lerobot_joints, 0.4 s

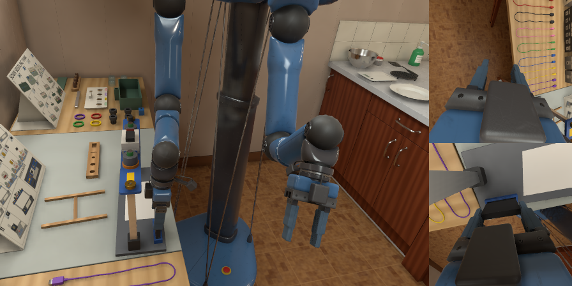R joints -36 18 81 -6 -98 83, 475 39 89, 7 -8 -99, -75 -66 0, 79. L joints 33 18 116 11 -100 4, 541 465 313, 56 14 -81, 47 -87 18, 51. Torso joints 770. Base. Camera 1064 508 813, -76 -39 -52, -49 87 8
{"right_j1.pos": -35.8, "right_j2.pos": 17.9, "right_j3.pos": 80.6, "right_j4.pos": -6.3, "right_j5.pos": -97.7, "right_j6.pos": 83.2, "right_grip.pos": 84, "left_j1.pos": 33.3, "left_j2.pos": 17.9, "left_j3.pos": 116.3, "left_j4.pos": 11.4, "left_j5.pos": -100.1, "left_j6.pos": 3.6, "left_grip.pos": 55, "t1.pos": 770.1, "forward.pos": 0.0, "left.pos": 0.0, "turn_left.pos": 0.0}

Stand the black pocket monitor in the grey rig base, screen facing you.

{"right_j1.pos": -35.7, "right_j2.pos": 17.8, "right_j3.pos": 79.2, "right_j4.pos": -6.2, "right_j5.pos": -96.3, "right_j6.pos": 83.3, "right_grip.pos": 74, "left_j1.pos": 33.3, "left_j2.pos": 17.8, "left_j3.pos": 116.3, "left_j4.pos": 11.5, "left_j5.pos": -100.1, "left_j6.pos": 3.6, "left_grip.pos": 55, "t1.pos": 770.1, "forward.pos": -0.1, "left.pos": 0.0, "turn_left.pos": 0.0}
